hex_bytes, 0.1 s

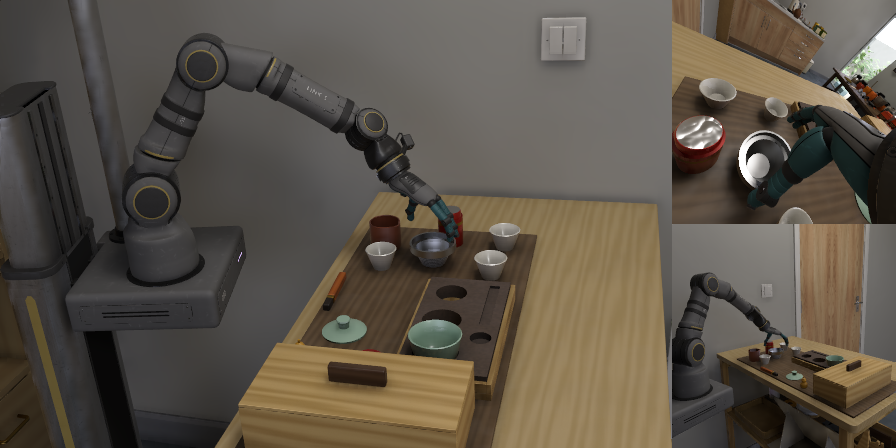R 119 683 1422, 18 98 12, 60 -1 -80, 81, tips 13 -18 99, 18 97 100, 4 98 101. Base. Camera 767, -4 42 91, 100 8 0

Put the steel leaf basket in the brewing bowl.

800800800800800800000800800800800800800800800800800800800
